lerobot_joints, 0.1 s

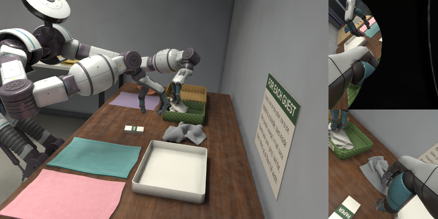R joints 108 58 -60 108 68 -74 28, 791 -261 931, 0 -1 -100, 95 31 0, 49, tips 21 23 153, 30 93 154, 6 93 154. L joints 109 23 -52 61 96 -97 -68, 875 89 894, 0 0 -100, 26 97 0, 0, tips 21 -52 154, 33 -67 156, 6 -56 152. Torso joints 291. Base. Camera 982 -1565 1402, -10 94 -33, 99 13 9
{"right_j1.pos": 108.1, "right_j2.pos": 57.9, "right_j3.pos": -60.4, "right_j4.pos": 107.6, "right_j5.pos": 67.7, "right_j6.pos": -74.0, "right_j7.pos": 28.4, "right_grip.pos": 42, "right_thumb_x.pos": 21.5, "right_thumb_y.pos": 23.0, "right_thumb_z.pos": 153.2, "right_index_x.pos": 29.7, "right_index_y.pos": 92.8, "right_index_z.pos": 154.3, "right_middle_x.pos": 5.8, "right_middle_y.pos": 92.9, "right_middle_z.pos": 154.3, "left_j1.pos": 109.4, "left_j2.pos": 22.7, "left_j3.pos": -52.1, "left_j4.pos": 61.2, "left_j5.pos": 96.4, "left_j6.pos": -96.9, "left_j7.pos": -68.3, "left_grip.pos": 0, "left_thumb_x.pos": 20.9, "left_thumb_y.pos": -52.0, "left_thumb_z.pos": 154.0, "left_index_x.pos": 32.9, "left_index_y.pos": -67.2, "left_index_z.pos": 156.3, "left_middle_x.pos": 6.1, "left_middle_y.pos": -56.1, "left_middle_z.pos": 152.2, "t1.pos": 291.3, "forward.pos": 0.0, "left.pos": 0.0, "turn_left.pos": 0.0}

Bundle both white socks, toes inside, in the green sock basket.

{"right_j1.pos": 108.1, "right_j2.pos": 57.9, "right_j3.pos": -60.4, "right_j4.pos": 107.6, "right_j5.pos": 67.7, "right_j6.pos": -74.0, "right_j7.pos": 28.4, "right_grip.pos": 42, "right_thumb_x.pos": 21.6, "right_thumb_y.pos": 23.2, "right_thumb_z.pos": 153.2, "right_index_x.pos": 29.6, "right_index_y.pos": 92.9, "right_index_z.pos": 154.2, "right_middle_x.pos": 5.8, "right_middle_y.pos": 93.3, "right_middle_z.pos": 154.8, "left_j1.pos": 108.4, "left_j2.pos": 23.5, "left_j3.pos": -51.9, "left_j4.pos": 62.9, "left_j5.pos": 96.5, "left_j6.pos": -96.6, "left_j7.pos": -67.7, "left_grip.pos": 0, "left_thumb_x.pos": 24.9, "left_thumb_y.pos": -86.3, "left_thumb_z.pos": 138.8, "left_index_x.pos": 28.0, "left_index_y.pos": -41.2, "left_index_z.pos": 144.9, "left_middle_x.pos": 6.8, "left_middle_y.pos": -50.3, "left_middle_z.pos": 149.0, "t1.pos": 291.4, "forward.pos": -0.1, "left.pos": 0.0, "turn_left.pos": 0.0}
